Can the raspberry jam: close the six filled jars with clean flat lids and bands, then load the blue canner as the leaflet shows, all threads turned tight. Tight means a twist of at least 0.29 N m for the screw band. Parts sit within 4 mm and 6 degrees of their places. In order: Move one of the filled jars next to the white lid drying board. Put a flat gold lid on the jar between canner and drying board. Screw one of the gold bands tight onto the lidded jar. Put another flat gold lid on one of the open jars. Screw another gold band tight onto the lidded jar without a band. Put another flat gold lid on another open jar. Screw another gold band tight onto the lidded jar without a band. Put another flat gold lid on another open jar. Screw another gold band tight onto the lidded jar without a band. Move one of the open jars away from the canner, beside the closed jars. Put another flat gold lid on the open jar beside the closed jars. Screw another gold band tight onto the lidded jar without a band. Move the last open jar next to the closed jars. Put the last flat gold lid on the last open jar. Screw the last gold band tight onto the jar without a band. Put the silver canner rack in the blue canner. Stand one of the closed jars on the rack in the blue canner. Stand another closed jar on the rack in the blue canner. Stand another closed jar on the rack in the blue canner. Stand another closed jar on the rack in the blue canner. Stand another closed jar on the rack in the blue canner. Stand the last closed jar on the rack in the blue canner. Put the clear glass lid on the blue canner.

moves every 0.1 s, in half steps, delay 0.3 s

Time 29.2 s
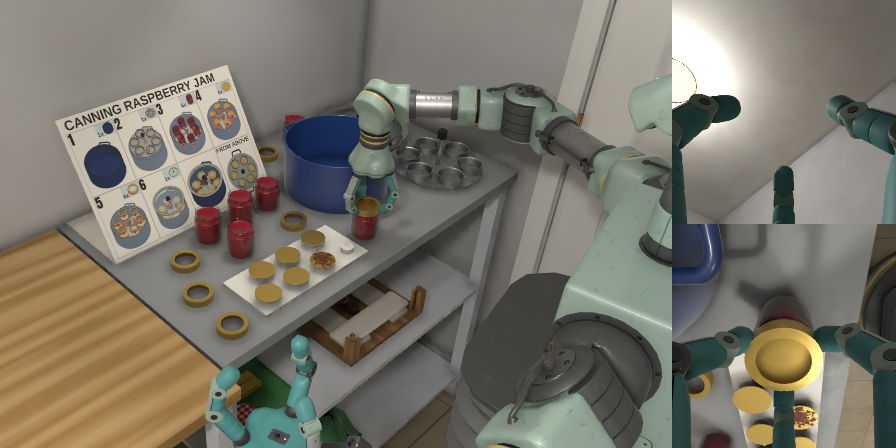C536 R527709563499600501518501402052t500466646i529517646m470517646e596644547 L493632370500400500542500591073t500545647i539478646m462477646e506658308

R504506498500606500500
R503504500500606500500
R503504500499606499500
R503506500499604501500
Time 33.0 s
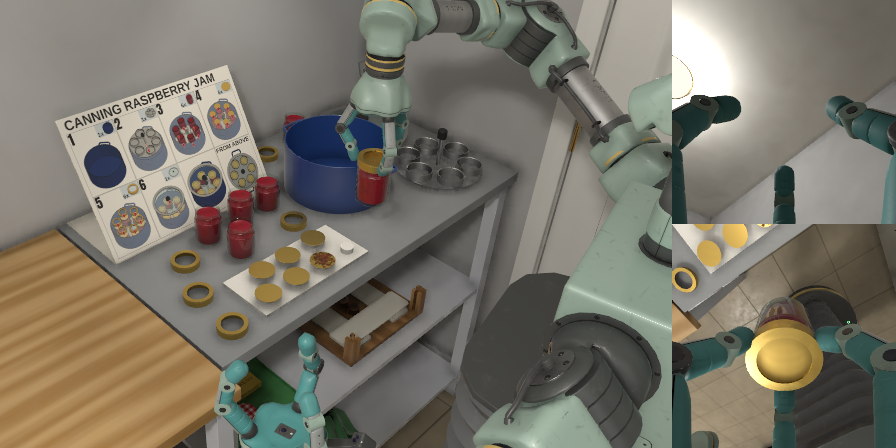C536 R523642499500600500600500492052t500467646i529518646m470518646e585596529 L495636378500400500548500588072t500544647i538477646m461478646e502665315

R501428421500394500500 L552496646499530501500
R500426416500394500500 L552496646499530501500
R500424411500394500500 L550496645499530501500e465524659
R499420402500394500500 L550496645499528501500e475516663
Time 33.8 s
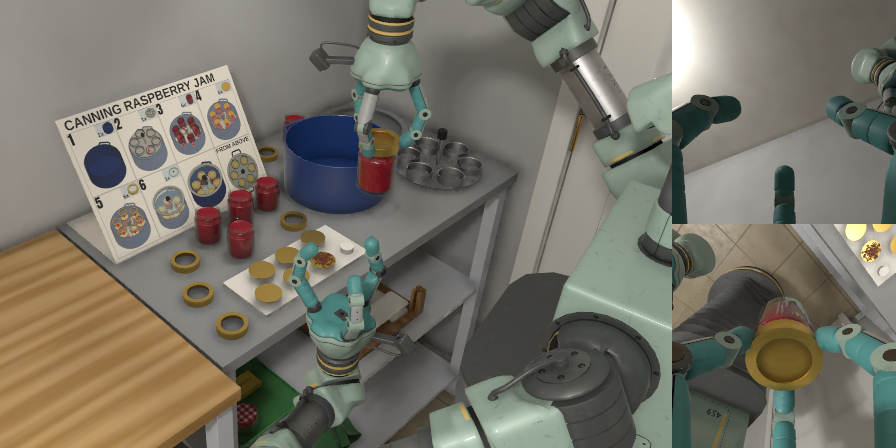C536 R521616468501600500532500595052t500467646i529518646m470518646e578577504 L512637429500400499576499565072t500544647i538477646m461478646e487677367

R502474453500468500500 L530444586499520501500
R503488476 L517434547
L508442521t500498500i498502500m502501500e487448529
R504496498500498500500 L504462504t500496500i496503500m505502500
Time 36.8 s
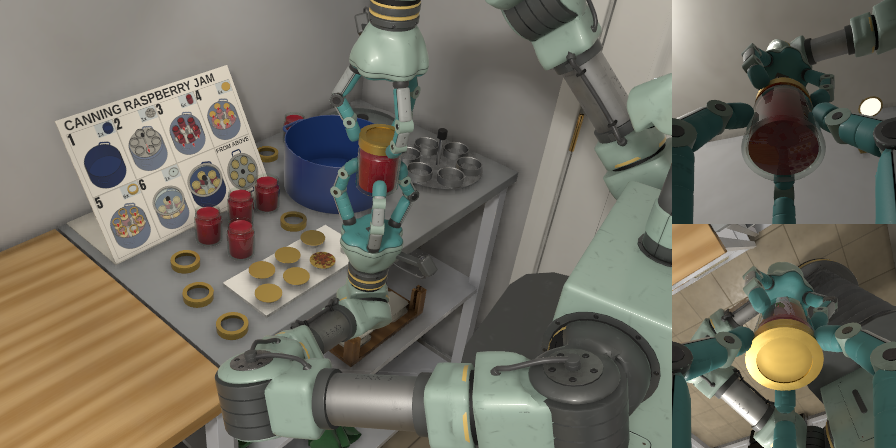C536 R520608453500600500596500473052t500467646i530517646m471518646e574573491 L520624453500400500587500550052t500533646i529483646m469482646e486667395

R504498498500616500500i474489488m524486489
R504498498500596500500
R503498500500578500500
R503498500500566500500
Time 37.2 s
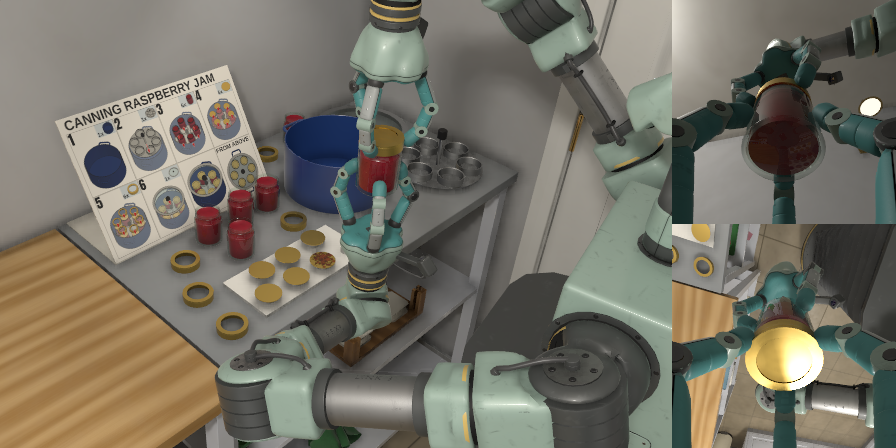C536 R520608454500600501547501412052t500467646i529517646m471518646e573574492 L520624454500400500587500550052t500533646i529483646m469482646e486667395

R504498498500562500500
R504498498500560500500
R506498500500560500500
R506498500500562500500
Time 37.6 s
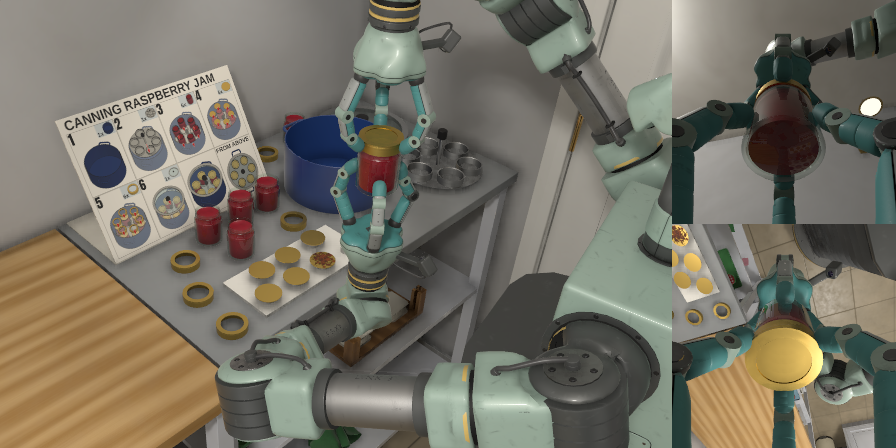C536 R520609453501600501495501400052t500467646i529517646m470517646e572575492 L520624453500400500587500550052t500533646i529483646m469482646e486667395

R503496500500498500500 L503498500500500500500i485513494m522508493
Ri472492489m521483490 Li487514494
hold
Lm523509492
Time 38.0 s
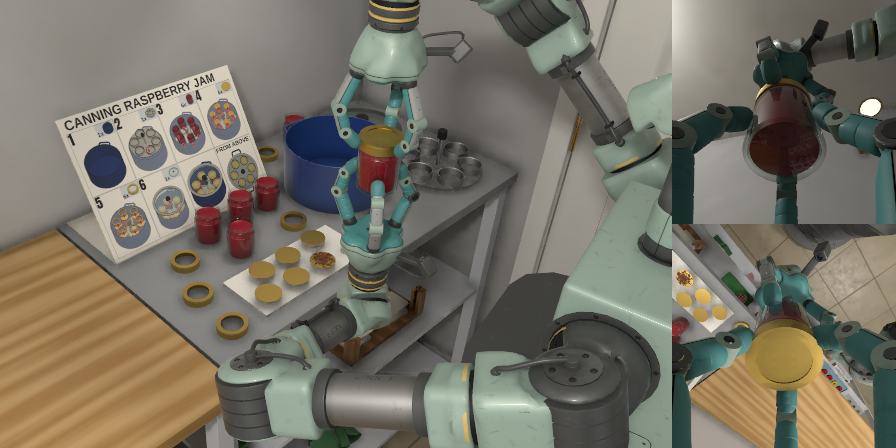C536 R520609454501600501459501409052t500467646i531515646m472520646e572575492 L520624453500400500587500549052t500533646i526481646m467485646e486667395

hold
Ri472492489
R506496500500504500500
R506496500500510500500
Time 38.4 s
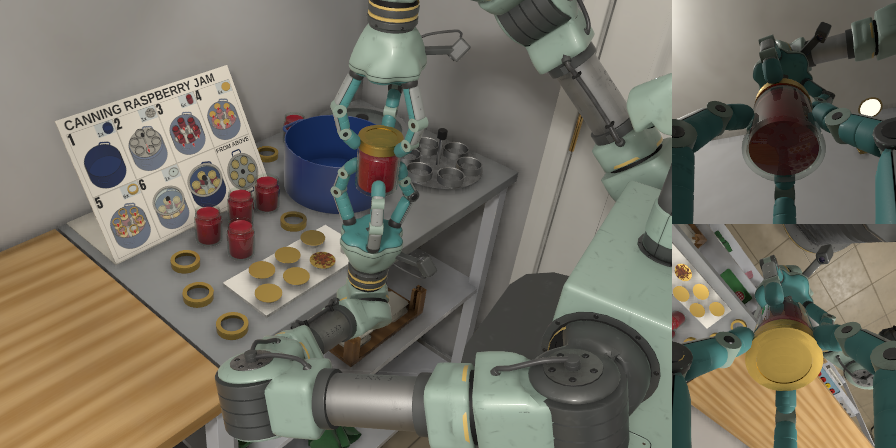C536 R520609453501600501469501405052t500467646i530516646m471519646e572575492 L520624453500400500587500549052t500533646i528482646m469483646e486667395

R506496500500516500500
R503496500500520500500i472493489m522483490
R503496500500520500500 Li486514494m523508492
R503496500500518500500
R504496498500514500500i471494489m521481490
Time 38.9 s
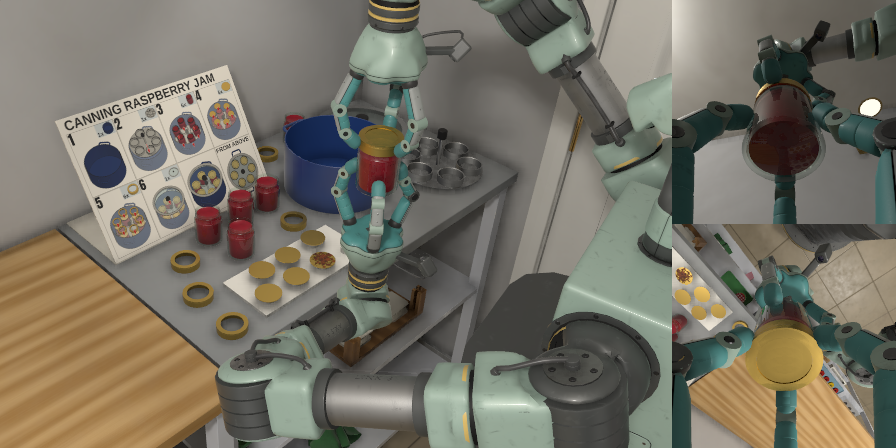C536 R520609453501600501465501406052t500467646i530516646m471519646e572575492 L520624453500400500587500549052t500533646i528482646m469483646e486667395

Li487516494m523506492
hold
Ri470495488m520480489
Lt499485495m524505492
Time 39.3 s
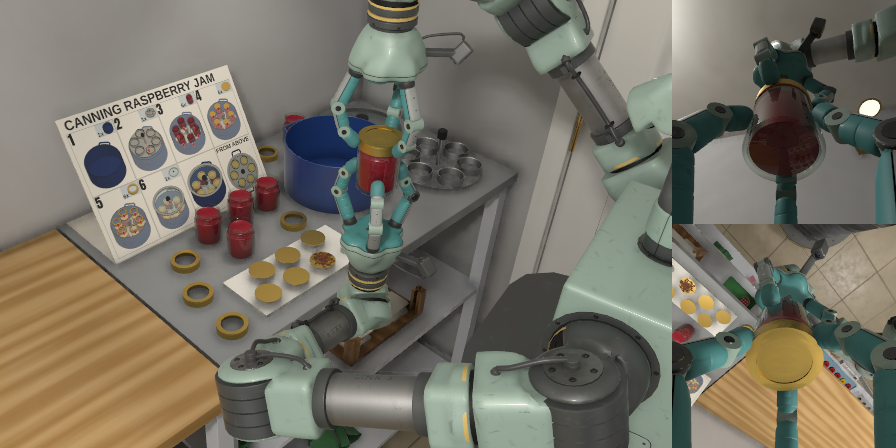C536 R520609453501600501456501410052t500467646i530515646m472520646e572575492 L520624453500400500588500548052t500533646i527481646m468484646e486667395

hold
hold
R504496501i470496488m520479489 Lt499485495i488517494m525504492
R507498501
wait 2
Ri469497488m519478489 L503496500
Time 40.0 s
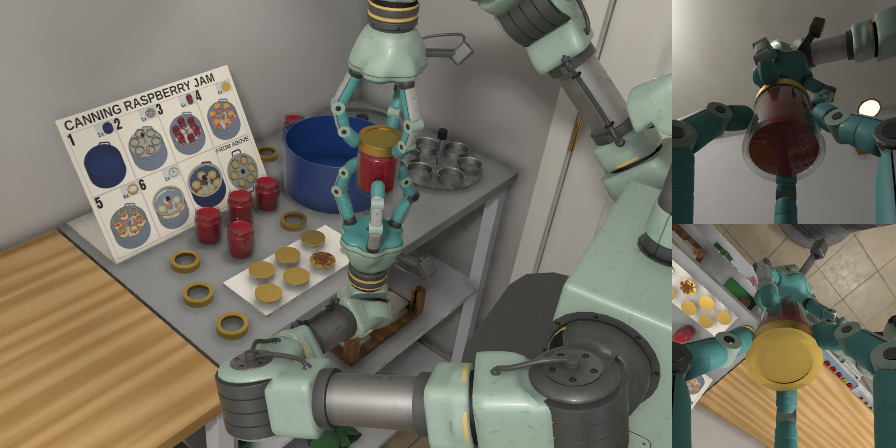C536 R520609453501600501456501410052t500467646i530516646m471519646e572575492 L520624453500400500588500548052t500533646i528482646m468484646e486667395

Lt499485495m526503492
hold
Lt499490497i491509496m515505495
Lt500498499i498503499m504501499
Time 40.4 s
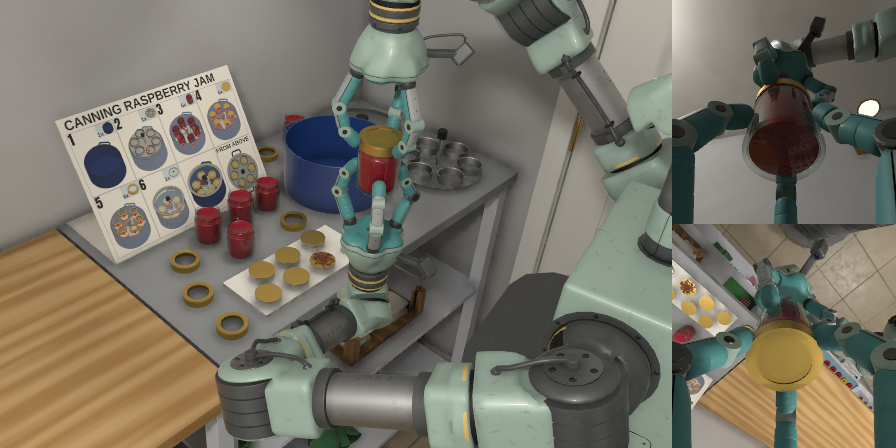C536 R520609454501600501456501410052t500467646i529516646m471519646e572575492 L520624453500400500588500548052t500533646i528483646m468484646e486667395

L503496500500494500500t500501500i501500500m499499500
Ri474494490m524483489 Lt500502500i502501500m498496501
R503500505i479491491m527487489 L504502498500498500500t500503500i503500500m498496500
R505510518501500501500i483488493m531490489 L504520498t500506500i504498500m497496500
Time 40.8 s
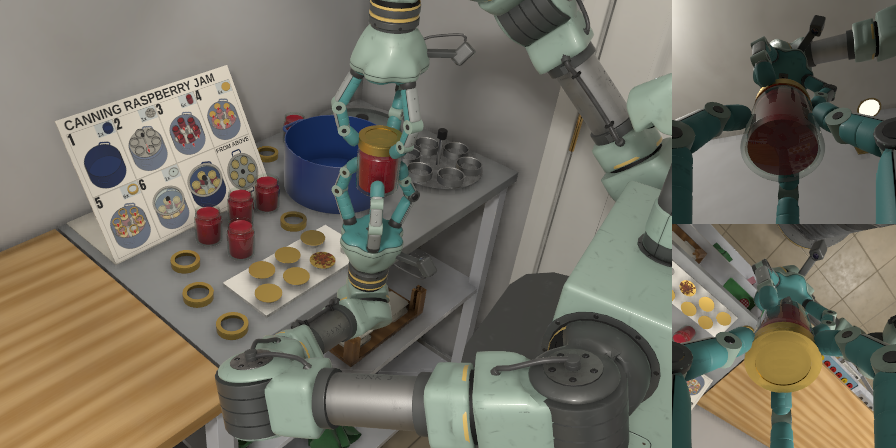C536 R520609453501600500456501410052t500467646i525520645m466515646e572575492 L520624454500400500587500549054t500534646i529480646m467486646e486667395

R505528539500496503500 L501540493500498500500t500509500i507497500m494494500
R508550566500492503500i483488492m531490489 L496556475500494500500m495494500
R508570590500488500500i481488491m531488488 L486560447500488500500
R510582606500486500500 L472544408500480500500m501500500e497534398
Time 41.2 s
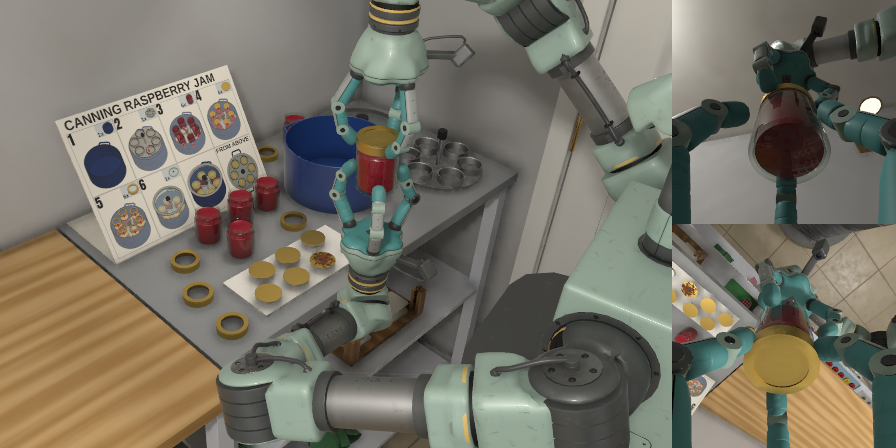C536 R521611456501600501455501411052t500467646i524520646m465514646e572576496 L520628453500400500587500550066t500540646i534479646m462480647e487670394

R510590614500482500500 L462524377501474501500i501500501m503502500e491516366
R512594616500480500500i479488490m530488488 L458506358501472501500e495500347
R513594617500478500500 L457500354501470501500e503494341
R513594617500478500500i479487491m530489488 L457498354501470501500e514484341
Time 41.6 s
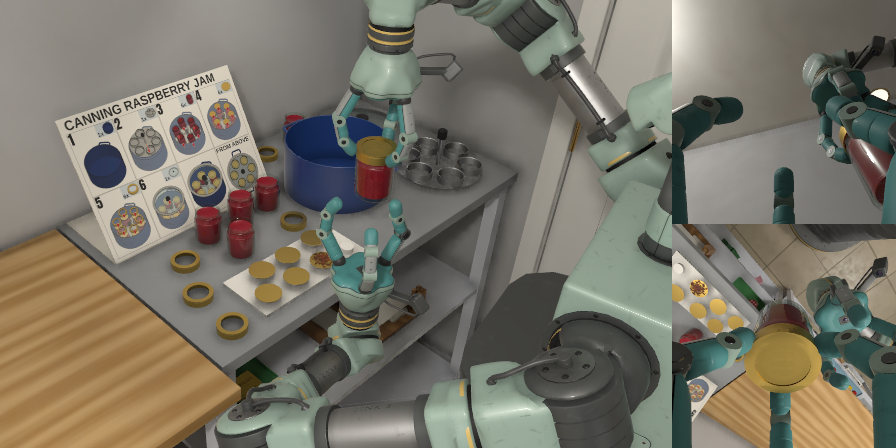C536 R521624472501600501462501408052t500467646i525519646m466516646e574583509 L516636442500400500582500557073t500544646i537478646m460477647e488677384

R511594620500476500500 L457498354501470501500e526480343
R509596618500476500500 L456496355501472501500e537472348
R509596618500476500500 L456496355501472499500e546468356
R510596617500476500500 L456496355501472499500e554462365
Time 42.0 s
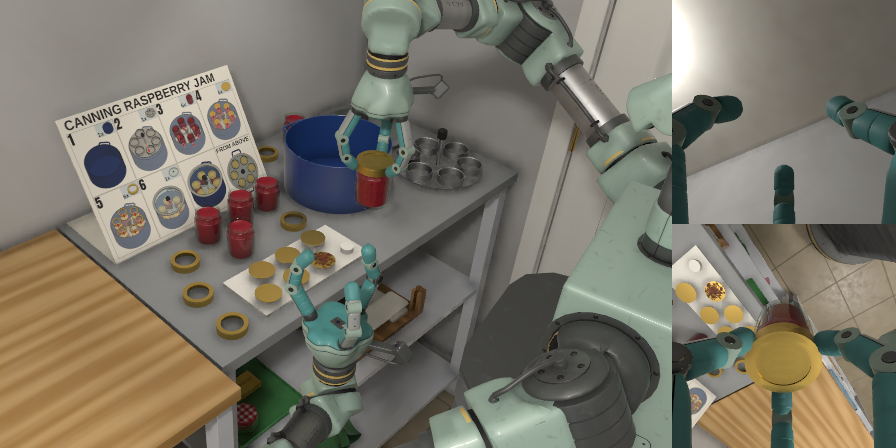C536 R523644496500600500477500403052t500467646i527518646m468517646e583599530 L507637413501400500568501573072t500544646i538478647m462478647e489675348

R512596618500474500500 L458494358503472500500e557458377
R512596618501474501500 L461486370501474501500e555454397
R510596617501476501500 L469480391501476501500e547454421
R510596617501478501500t499516495i476488489m529488488 L478472423503482500500
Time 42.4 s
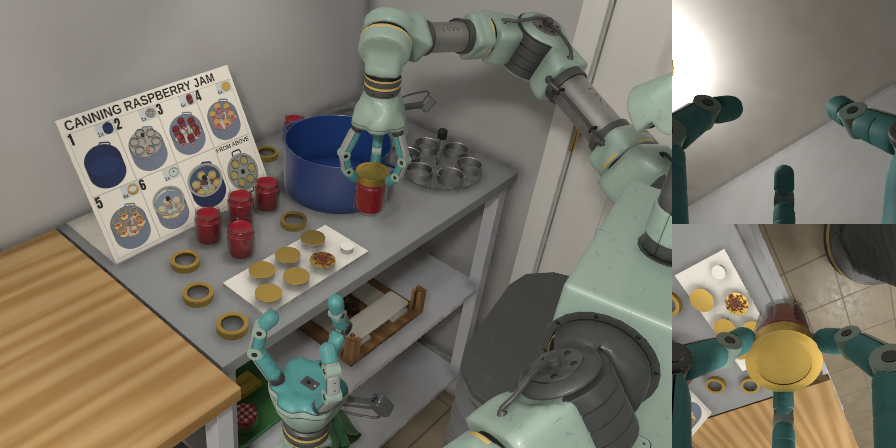C536 R524660515500600500490500400052t500467646i528518646m469518646e589608537 L499637390500400501556501583072t500544646i538478647m462478647e496670327

R509598616500478500500 L486472453503488500500
R509600616500480500500 L493480478
R509600613500482500500
R510596603501484501500
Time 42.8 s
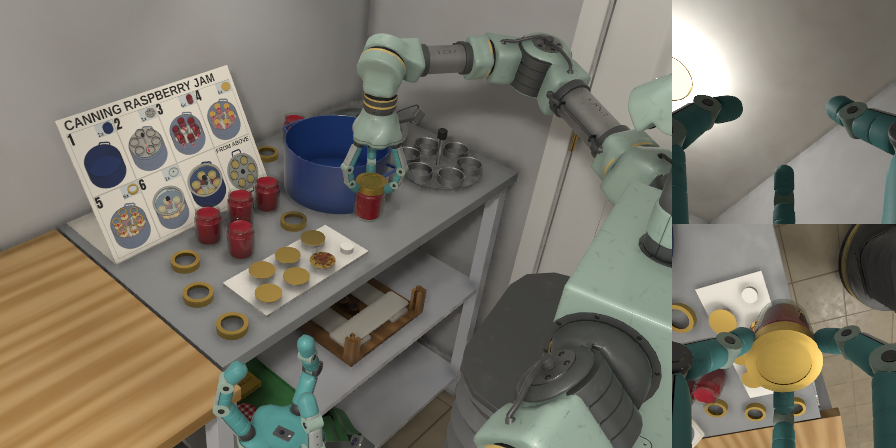C536 R526681539500600500507500400052t500467646i528518646m469518646e596621545 L493633371501400501544501590072t500544646i538478647m462478647e505659309

R509588589501486501500
R508572566
R506556541501494501500
R502540518
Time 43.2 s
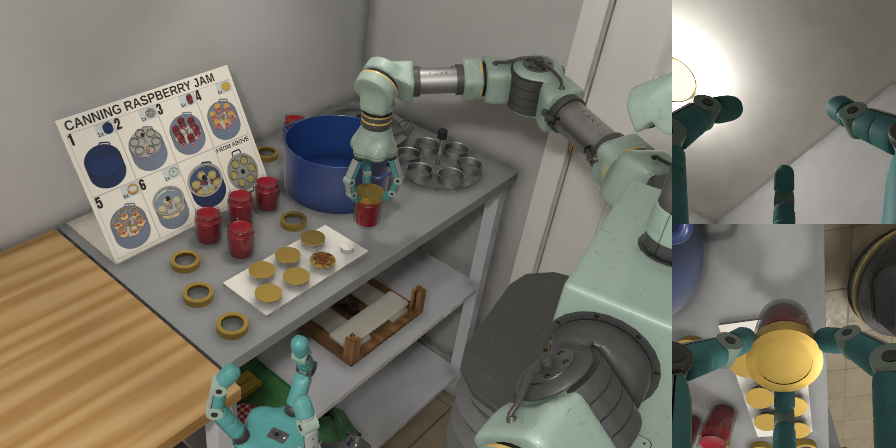C536 R527697556501600499517499401052t500467646i528518646m469518646e597629546 L493632370501400500543500590072t500544646i538478647m462478647e506659309

R502528504
R501518499
R501512499t499510497i484492494m519492493
Rt500502499i496498499m505498499
